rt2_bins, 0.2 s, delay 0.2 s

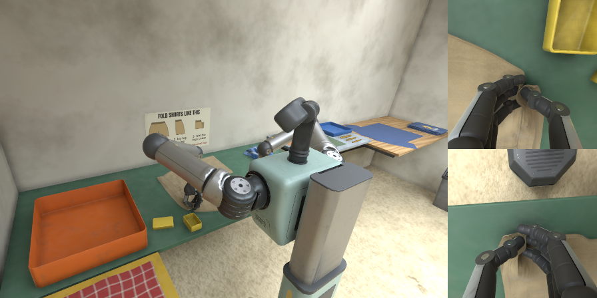R 397 -182 18, 1 0 -100, 0 100 0, 0, tips 0 -5 141, 23 1 142, 0 12 146, -23 3 143. L 514 167 19, 0 1 -100, 1 100 1, 1, tips 0 6 141, 23 -4 144, 0 -13 146, -23 -3 143. Base. Camera -414 632 830, 75 -52 -42, -54 -84 7

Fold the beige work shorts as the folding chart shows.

0 130 128 133 128 128 128 255 128 129 128 128 127 129 128 128 128 128 128 128 128 128 131 128 128 128 255 128 128 128 128 128 128 128 128 128 128 128 128 128 128 128
